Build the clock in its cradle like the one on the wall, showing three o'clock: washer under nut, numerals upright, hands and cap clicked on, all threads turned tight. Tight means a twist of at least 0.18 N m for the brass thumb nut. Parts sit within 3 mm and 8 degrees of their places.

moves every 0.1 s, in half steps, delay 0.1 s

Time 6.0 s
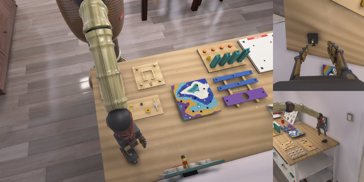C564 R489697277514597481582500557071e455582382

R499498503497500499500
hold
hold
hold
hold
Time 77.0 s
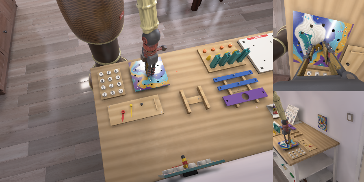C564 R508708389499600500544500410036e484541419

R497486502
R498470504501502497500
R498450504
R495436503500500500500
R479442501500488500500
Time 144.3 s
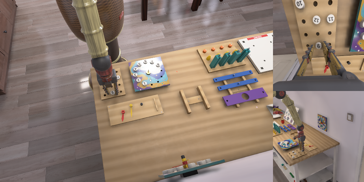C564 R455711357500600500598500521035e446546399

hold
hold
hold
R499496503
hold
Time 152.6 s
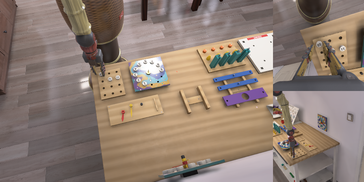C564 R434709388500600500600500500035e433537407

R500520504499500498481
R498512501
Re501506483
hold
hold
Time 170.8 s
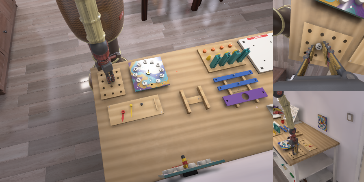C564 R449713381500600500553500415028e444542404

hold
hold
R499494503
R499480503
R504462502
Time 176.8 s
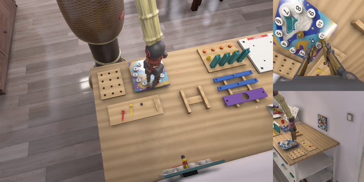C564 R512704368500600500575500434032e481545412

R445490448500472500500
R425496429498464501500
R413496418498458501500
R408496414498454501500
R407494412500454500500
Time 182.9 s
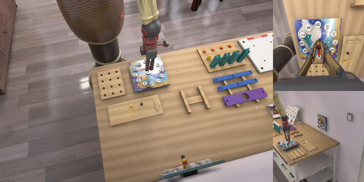C564 R508696388500600500523500403016e480532423

R499516503
R498518504
R498518504
R499516503
R499516503
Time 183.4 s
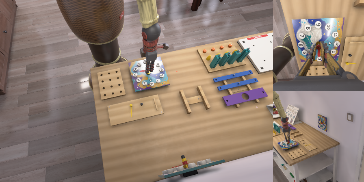C564 R508701389500600500523500403016e481535421

hold
hold
R498496501
hold
hold
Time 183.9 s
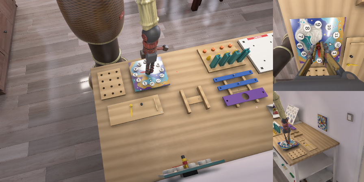C564 R508703389500600500523500403016e482538421

R499502503
R499508503
R498512504
R498512504
R496514505
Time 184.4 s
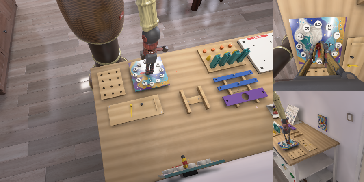C564 R508705389500600500523500403016e482539420

R494518506
R496518505
hold
hold
R496514505
R498508504
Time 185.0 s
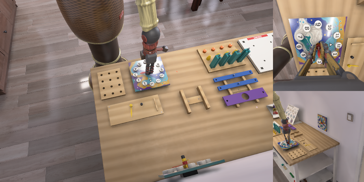C564 R508705389500600500523500403016e483540420

R498502504
R498498504500500500512
hold
hold
hold
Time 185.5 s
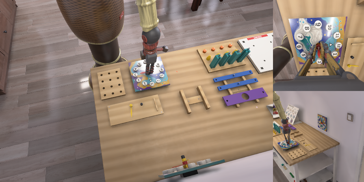C564 R508705389500600500523500403016e482539420

hold
R498496501
R498492501
R498478501
R499464503
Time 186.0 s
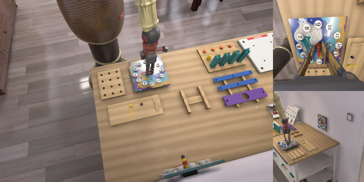C564 R508705389500600500523500403029e482539420

R497452499500496500500
R492450491500490500500
R482464469500474500500
R471484447500456500500
R461496425500440500500
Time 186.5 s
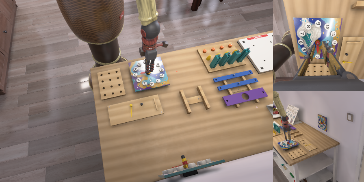C564 R506696386500600500531500405028e479532422

R452498412500430500500
R450496404500424500500
R449496407498422501500
R450496408498422501500
R450498408498422501500
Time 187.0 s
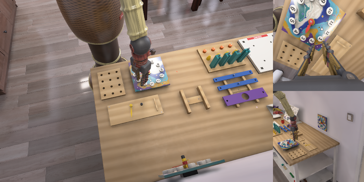C564 R495696364500600501579500438029e469536411

R452504407498422501500
R452516412497426499500
R460542428497438499500
R470560446497454499500
R484558475498474501500
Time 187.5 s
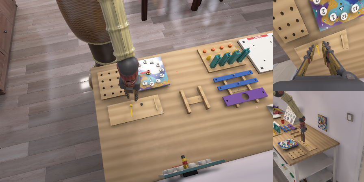C564 R484700341501600501600499496028e461546400

R495538492
R501518502
R500506504
R499500503
hold
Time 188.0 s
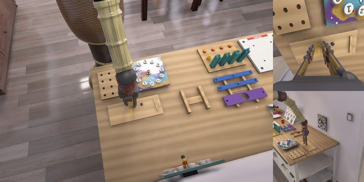C564 R482710338500600500600500508028e460555396

hold
hold
hold
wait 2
R499494503
hold
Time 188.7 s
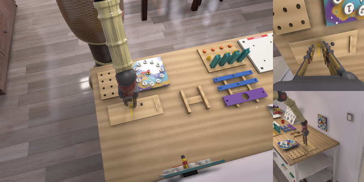C564 R482710338500600500600500508028e461555396

hold
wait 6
R499506503
R500516500
R500522500
R500518500500502500479
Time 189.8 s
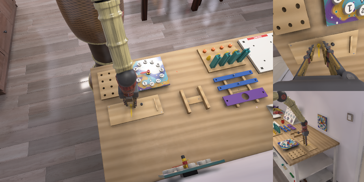C564 R482712338500600500600500508029e461557395

R499510503
hold
hold
hold
hold
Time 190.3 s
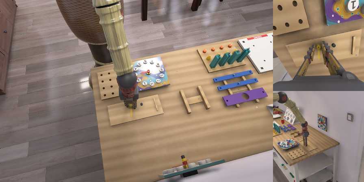C564 R482715338500600500600500507023e461559395

hold
hold
hold
hold
R499494503
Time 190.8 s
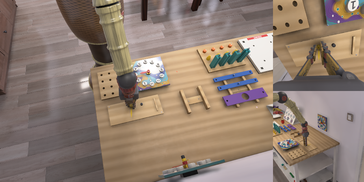C564 R482715338500600500600500507014e461559395

R499482503
R500464504
R506436517500498500500
R516416535500496500500
R530406564500494500500
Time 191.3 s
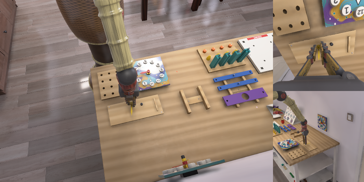C564 R483707339500600500600500508013e461554396

R542410590500492500500
R551432608501490502500
R555458614503490501500
R557482618503490501500
R556494616502490499500
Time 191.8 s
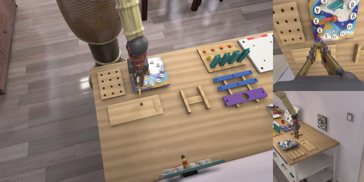C564 R495690363500600499599500515013e467533411

R553498611502490499500
R547500603502492499500
R538506580502494499500
R524516559503494501500
R512522530
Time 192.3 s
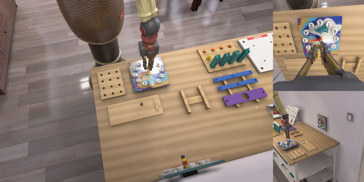C564 R507691386500600499598500522013e477528423

R505522511
R499516503
R498506501
hold
R499496503
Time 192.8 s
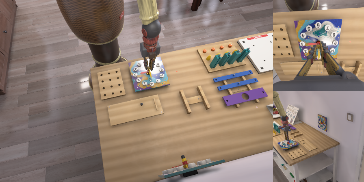C564 R508696388500600500597500523013e480532423

hold
hold
hold
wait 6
R498500501499498498500
R497502502499496498500
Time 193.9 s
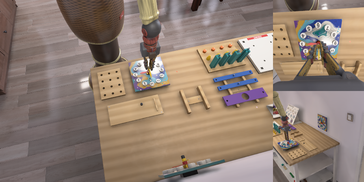C564 R508696388500600500597500523013e480532423

R497506502
R499508503
R499510503
R499510503
hold
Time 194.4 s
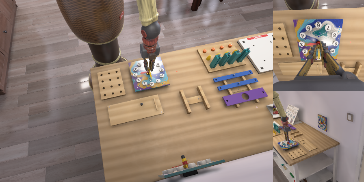C564 R508698388500600500597500525013e480533422

hold
R498500504
R498494504
R498484501
R498484504
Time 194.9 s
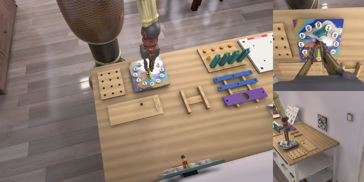C564 R508699388500600500597500525013e480534422

R498488504
hold
hold
hold
hold
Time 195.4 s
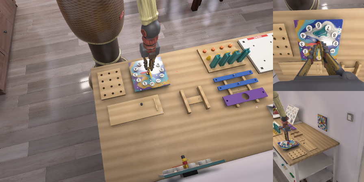C564 R508697389500600500597500525013e480532423

hold
hold
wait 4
R498500501
R498502501
R499506503
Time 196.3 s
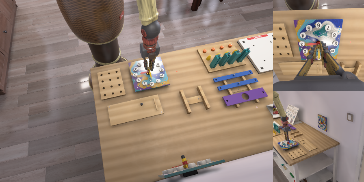C564 R508697388500600500597500525013e480532423

R499506503
R498506504
hold
hold
hold
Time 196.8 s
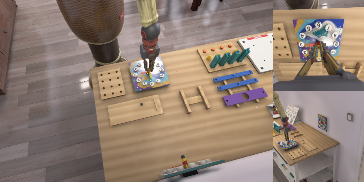C564 R508699388500600500597500525013e480534422

R499506503
R499516503
R498520504
R498516504
R498514504
R496518505
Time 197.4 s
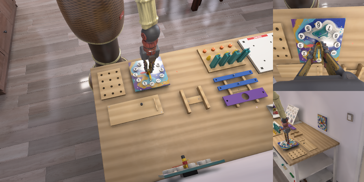C564 R508702388500600500597500525013e481536421

R496520505
hold
hold
R496514505
R498508504
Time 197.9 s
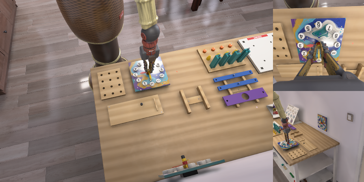C564 R508702388500600499597500525014e481537421

R498502504
R498496504500500500513
hold
hold
hold
